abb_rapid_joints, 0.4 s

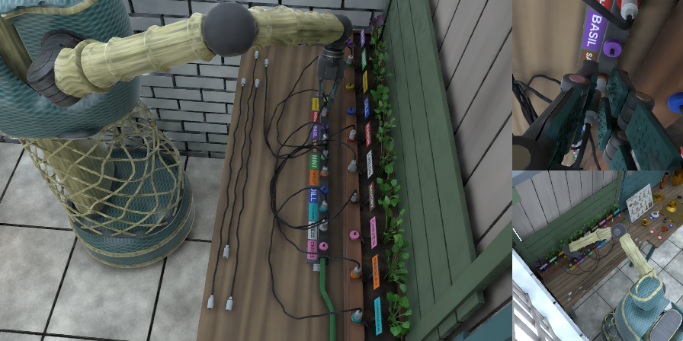R joints 119 10 44 86 115 80 -27, 803 -69 128, -5 -43 -90, 100 -9 -1, 13. Torso joints 597. Base. Camera 649 -1118 1246, -3 57 -82, 100 6 0
MoveAbsJ [119.2,9.5,44.3,85.9,114.8,80.4,-27.5], vmax, fine, tool0;
g_MoveTo 12.6;
Set_torso [597.4];
Set_base [0.0,0.0,0.0];

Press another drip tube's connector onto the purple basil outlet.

MoveAbsJ [119.0,9.8,44.1,87.1,112.9,78.8,-28.9], vmax, fine, tool0;
g_MoveTo 0.0;
